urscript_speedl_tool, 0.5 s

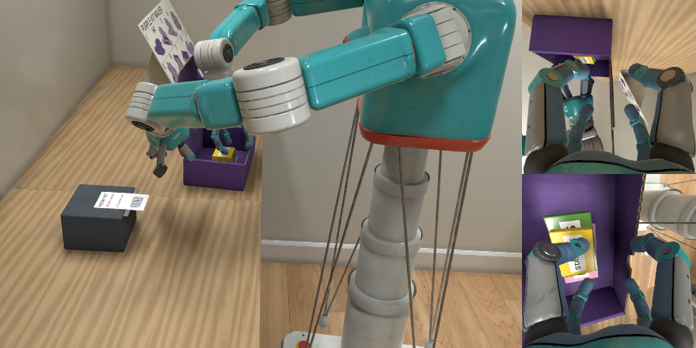R -22 565 1285, 28 96 -2, 60 -20 -77, 61, tips 0 -37 123, 39 0 123, 0 37 123, -37 0 123. L -144 502 1134, 12 62 77, -72 59 -37, 62, tips 0 38 123, 38 0 123, 0 -38 124, -38 0 123. Base. Camera 1433, 3 45 89, 100 -6 0

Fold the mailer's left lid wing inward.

speedl(in_tool([0.000, 0.000, 0.000, 0.00, 0.00, 0.00]), a=5) # right
rq_move(126) # right
set_thumb([0.000, 0.000, 0.000]) # right
set_index([-0.002, 0.000, 0.001]) # right
set_middle([0.000, 0.000, 0.000]) # right
set_ring([0.000, 0.000, 0.000]) # right
speedl(in_tool([0.057, -0.037, 0.017, -0.05, 0.05, 0.00]), a=5) # left
rq_move(129) # left
set_thumb([0.000, 0.000, 0.000]) # left
set_index([0.000, 0.000, 0.000]) # left
set_middle([0.000, 0.000, 0.000]) # left
set_ring([0.000, 0.000, 0.000]) # left
set_base([0.000, 0.000, 0.000])
